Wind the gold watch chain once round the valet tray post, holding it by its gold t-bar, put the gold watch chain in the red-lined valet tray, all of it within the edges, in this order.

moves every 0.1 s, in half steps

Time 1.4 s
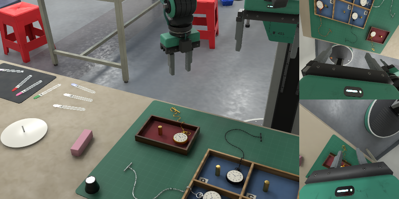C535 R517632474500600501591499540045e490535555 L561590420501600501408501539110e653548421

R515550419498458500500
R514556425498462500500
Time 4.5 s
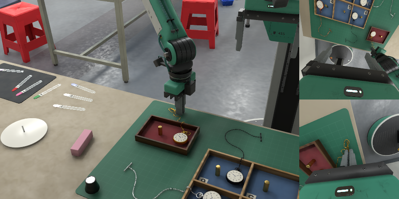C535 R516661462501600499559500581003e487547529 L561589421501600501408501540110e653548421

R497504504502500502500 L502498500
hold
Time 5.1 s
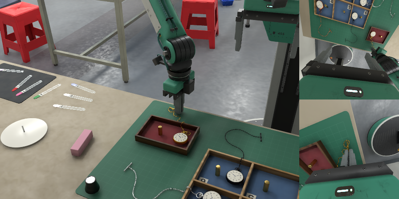C535 R515659462500600500559500581003e488546531 L561590421501600501408501540110e653548421

R503434490500496500500
R500418484500496502500
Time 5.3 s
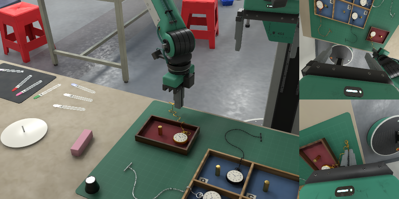C535 R515654462501600500558500581003e488544533 L561589421501600501408501540110e653548421

R497406477500496502500
R498402471500494500500
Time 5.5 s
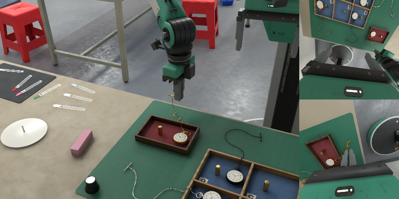C535 R515642459500600499556501583003e489540535 L561589420501600501408501539110e653548421

R498402471500492500500
R496404469500494500500
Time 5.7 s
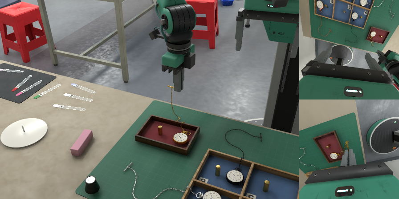C535 R515635456500600499555500584003e490537537 L561589421501600501408501539110e653548421

R496404465500494500500
R497408461502494500500
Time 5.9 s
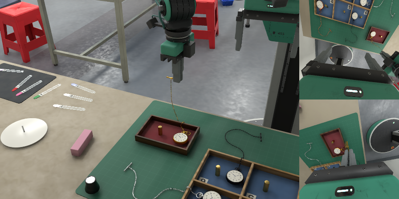C535 R514624453500600499553500585003e492534537 L561589421501600501408501540110e653548421

R495408459500492500500
R494412457500492500500
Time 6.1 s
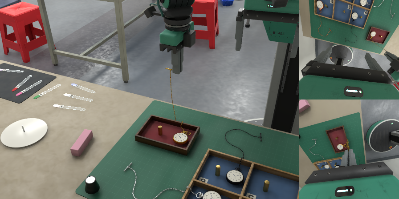C535 R513612447500600500550500587003e494531535 L561589421501600501408501540110e653548421

R492416455500494500500
R496430457500494502500e509502465
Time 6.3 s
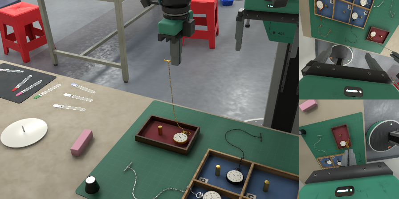C535 R512603442501600500547500588003e496529533 L561589421501600501408501540110e653548421

R497444463500494502500e502512468
R495462473
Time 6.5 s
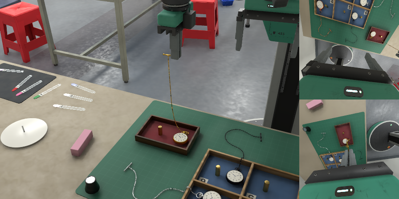C535 R511597438500600500545500589003e497530530 L561589421501600501408501539110e653548421

R498472482500498500500
R501484490
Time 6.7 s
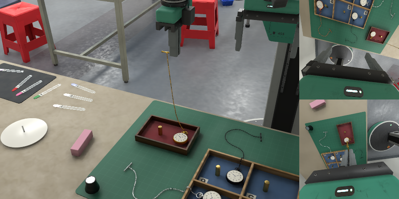C535 R511594436500600500545500589003e497529528 L561589421501600501408501540110e653548421

hold
hold
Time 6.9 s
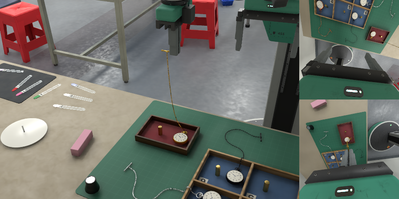C535 R511594435500600500544500590003e498529527 L561589421501600501408501540110e653548421

hold
hold
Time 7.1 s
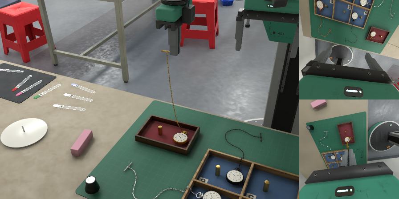C535 R511594435500600500544500590003e498529528 L561589421501600501408501539110e653548421

hold
hold
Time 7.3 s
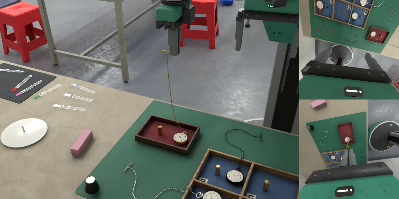C535 R511594435500600500545500590003e498529528 L561589421501600501408501540110e653548421

hold
hold
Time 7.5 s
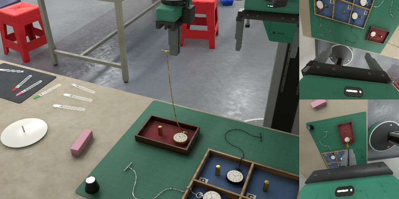C535 R511594435500600500545500590003e498529528 L561589421501600501408501540110e653548421

hold
hold
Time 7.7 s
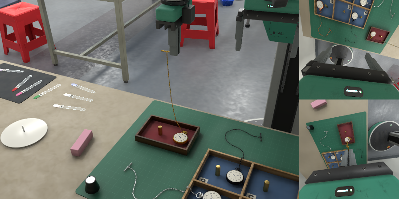C535 R511594435500600500545500590003e498529528 L561589421501600501408501540110e653548421

hold
hold
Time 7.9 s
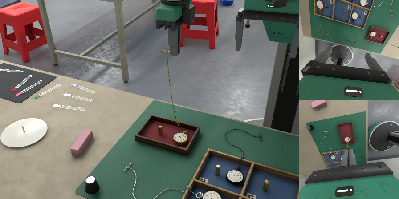C535 R511594435500600500545500590003e498529528 L561589421501600501408501540110e653548421

hold
hold
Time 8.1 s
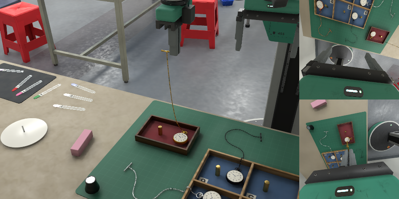C535 R511594435500600500545500590003e498529528 L561589421501600501408501540110e653548421

hold
R494532513
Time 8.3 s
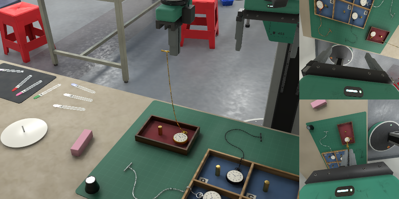C535 R511594435500600500545500590003e498529528 L561589421501600501408501540110e653548421

R485562522500498500500
R477560521
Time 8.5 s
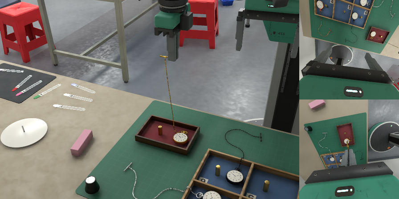C535 R509601437500600500544500590003e496532529 L561589421501600501408501539110e653548421

R476536511
R477526505
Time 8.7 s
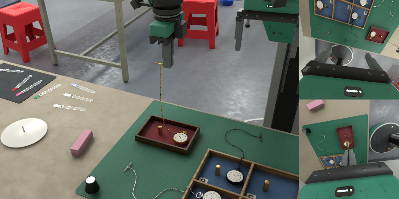C535 R507604438500600500544500590003e494534530 L561589421501600501408501540110e653548421

R477524503
R476524499
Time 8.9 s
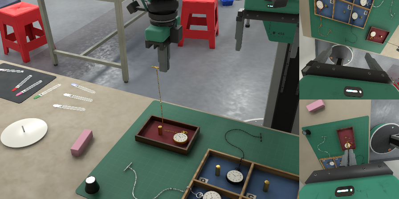C535 R503608439500600500544500590003e493535530 L561589421501600501408501539110e653548421

R475524493
R480526483
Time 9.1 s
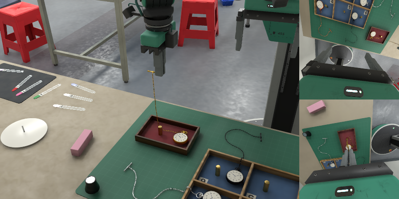C535 R500611438501600500544500590003e492537529 L561589421501600501408501539110e653548421

R489524472
R500524468
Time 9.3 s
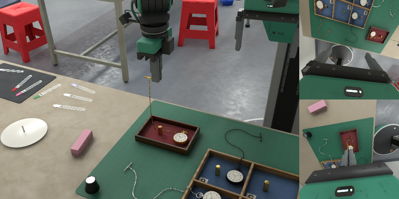C535 R499614435501600500544500590003e493538526 L561589421501600501408501540110e653548421

R508524469
R518524474
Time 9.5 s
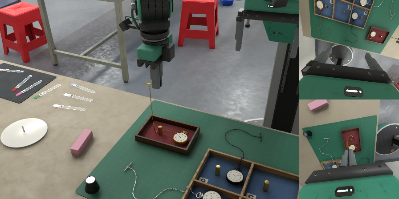C535 R499617431500600500544500590003e493540522 L561589420501600501408501540110e653548421

R527524479
R532524486
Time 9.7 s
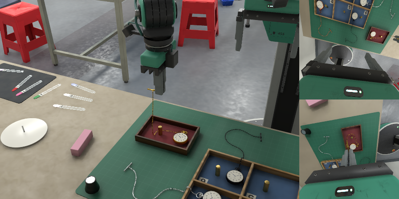C535 R501619429500600500544500590003e494540519 L561589421501600501408501539110e653548421

R535526494
R533524508
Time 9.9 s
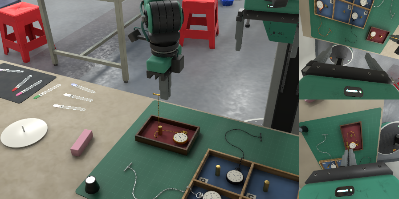C535 R505623428500600500544500590003e495541517 L561589421501600501408501540110e653548421

R532524518
R525524527
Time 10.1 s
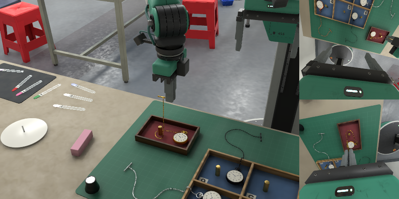C535 R508625430500600500544500590003e495541518 L561589421501600501408501540110e653548421

R516524532
R502524534
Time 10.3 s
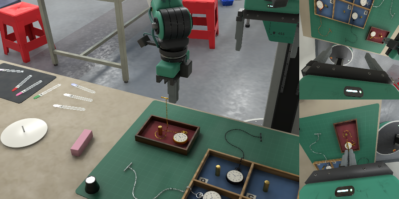C535 R510628433500600500544500590003e494541520 L561589421501600501408501540110e653548421

R491526535
R480526528
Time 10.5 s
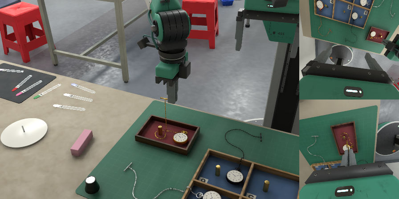C535 R509631437500600500544500590003e492542522 L561589421501600501408501540110e653548421

R473524519
R469526506
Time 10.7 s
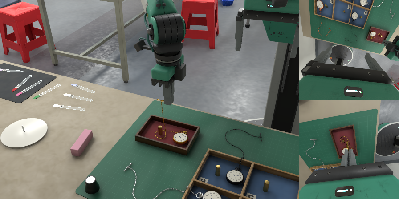C535 R506634439501600500544500590003e491544524 L561589421501600501408501540110e653548421

R468526496
R471528490
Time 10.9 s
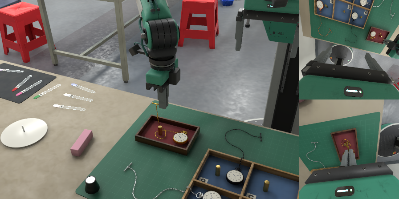C535 R503637438501600500544500590003e490546524 L561589421501600501408501540110e653548421

R474530495
R483528510
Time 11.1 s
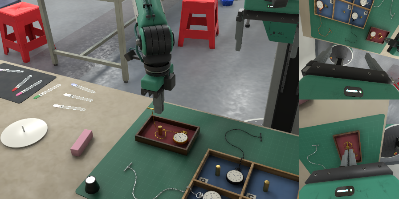C535 R499641437501600500544500590003e489548522 L561589420501600501408501540110e653548421

R491528523
R500526528
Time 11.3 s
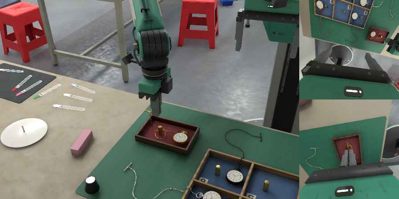C535 R497644439501600500544500590003e488549524 L561589420501600501408501540110e653548421

R509526523
R516526518
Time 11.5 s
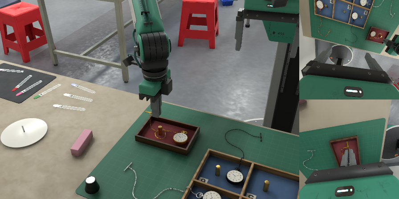C535 R498646442500600500544500590003e488550525 L561589421501600501408501540110e653548421

R517526512
R517528506
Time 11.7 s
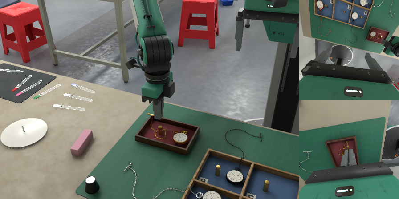C535 R500650443500600500544500590003e487551525 L561589421501600501408501540110e653548421

R514526500
R509526495
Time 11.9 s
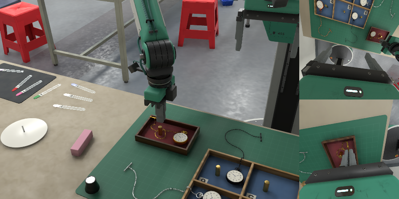C535 R501654443500600500544500590003e488552523 L561589421501600501408501539110e653548421

R504526497
R502520498
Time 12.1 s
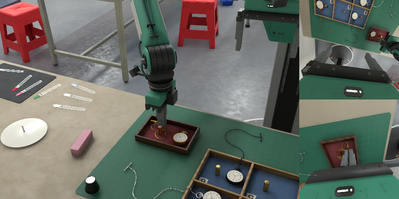C535 R501657443500600500544500590003e488553522 L561589421501600501408501540110e653548421

R502512500
R502504502
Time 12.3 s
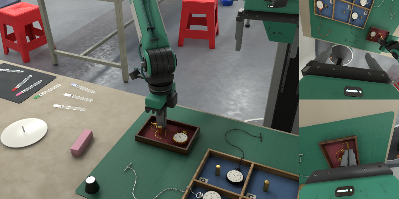C535 R501658442500600500544500590003e488554521 L561589421501600501408501540110e653548421

hold
hold
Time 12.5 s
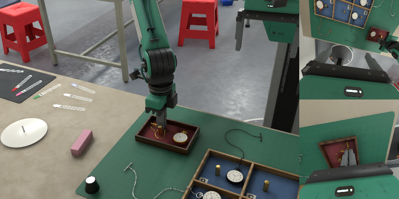C535 R501659443500600500544500590003e488554521 L561589421501600501408501540110e653548421

R502498500500500500510
R502498500500500500509
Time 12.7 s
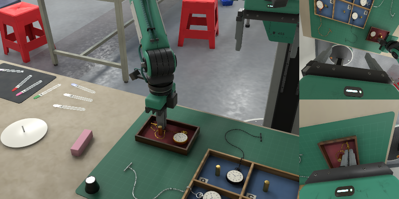C535 R501659443500600500544500590009e488554521 L561589421501600501408501540110e653548421

hold
hold
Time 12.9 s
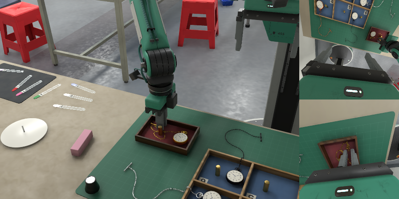C535 R501659442500600500544500590012e488554521 L561589421501600501408501540110e653548421

R502488502
R502470502
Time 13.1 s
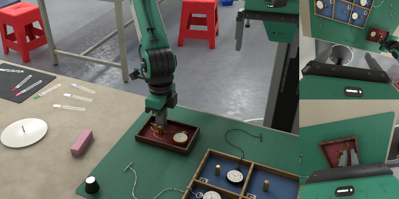C535 R501658443500600500544500590012e488554521 L561589421501600501408501540110e653548421

R504448503
R505428505
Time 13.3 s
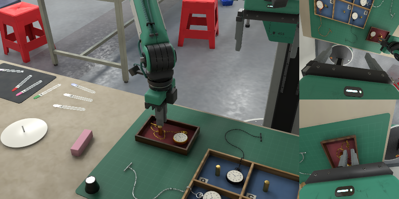C535 R501653443501600500544500590012e488552523 L561589421501600501408501540110e653548421

R512414516500500500540
R522406529500500500540
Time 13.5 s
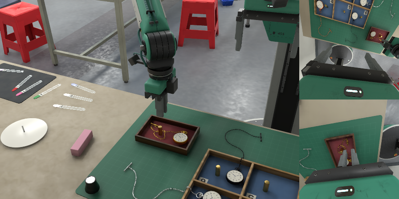C535 R501647443500600500544500590014e488548527 L561589421501600501408501540110e653548421

R531410542500500500536
R536422549
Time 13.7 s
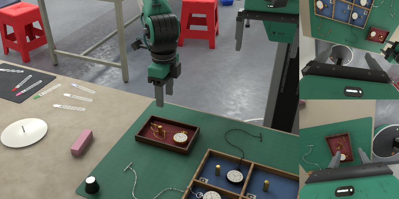C535 R505635448500600499544500590060e488544533 L561589421501600501408501540110e653548421

R536436549
R531448542
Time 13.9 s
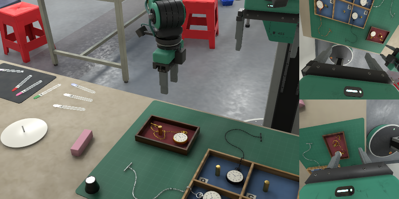C535 R508629452500600499544501590060e488541539 L561589421501600501408501540110e653548421

R520466529
R510484513
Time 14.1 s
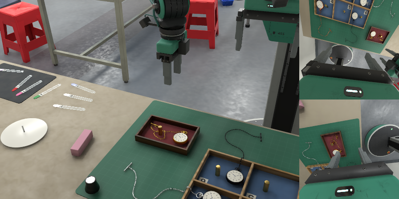C535 R511624457500600499544500590060e488540543 L561589421501600501408501540110e653548421

hold
hold
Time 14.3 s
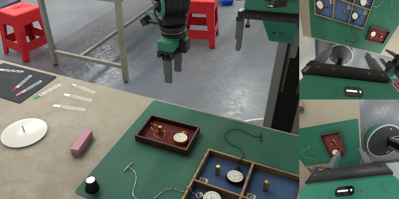C535 R511623457501600500544500590060e488540543 L561589421501600501408501540110e653548421

hold
hold
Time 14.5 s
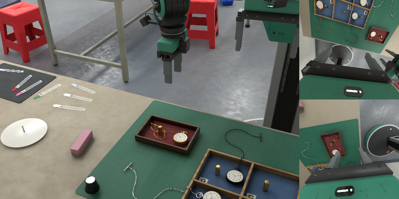C535 R511624457501600500544500590060e488540543 L561589421501600501408501540110e653548421

hold
hold
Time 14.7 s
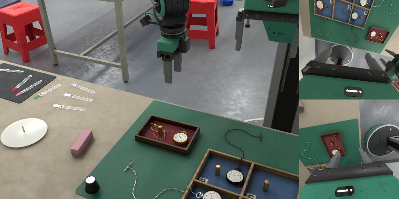C535 R511623457501600500544500590060e488540543 L561589421501600501408501540110e653548421

hold
hold
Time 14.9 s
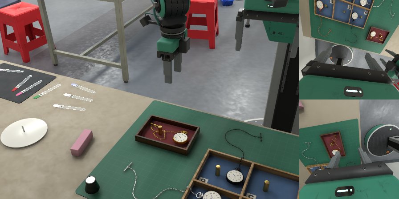C535 R511624457501600500544500590060e488540543 L561589421501600501408501540110e653548421

hold
hold
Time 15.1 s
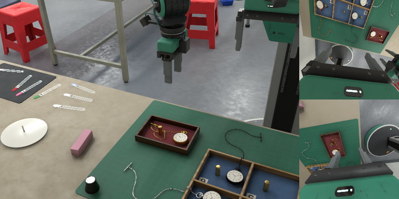C535 R511624457501600500544500590060e488540543 L561589421501600501408501540110e653548421

done
